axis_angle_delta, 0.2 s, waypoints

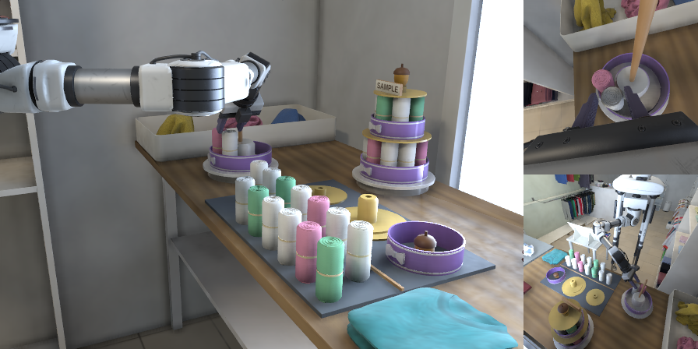R 836 105 148, 17 65 -74, 97 -25 0, 47. Base. Camera 33 -964 449, 62 72 -31, 76 -65 0

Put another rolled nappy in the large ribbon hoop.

position: -0.6 -2.2 0.6; rotation: 0.00 0.00 -1.00 8.3; gripper: 5.1
